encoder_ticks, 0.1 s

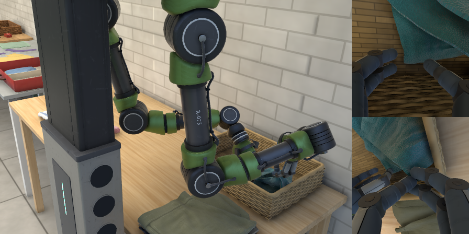R joints 26 0 109 61 -109 102, 452 -256 147, 6 29 -96, -25 -92 -29, 0, tips 0 0 143, 12 9 145, -12 0 145. L joints -34 9 86 42 -69 118, 442 -131 54, -1 -16 -99, 0 -99 16, 36, tips 0 27 146, 12 -26 147, -12 -26 147. Torso joints 695. Base. Camera -437 -808 777, 58 71 -41, 78 -62 2
2342,2051,3290,2741,802,3207,0,0,0,143,12,9,145,-12,0,145,1659,2145,3030,2530,1268,3386,36,0,27,146,12,-26,147,-12,-26,147,695,0,0,2048

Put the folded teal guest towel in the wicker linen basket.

2342,2051,3290,2742,802,3208,0,0,22,129,12,-9,136,-12,-18,135,1648,2157,2983,2528,1300,3370,36,0,27,146,12,-26,147,-12,-26,147,695,0,0,2048
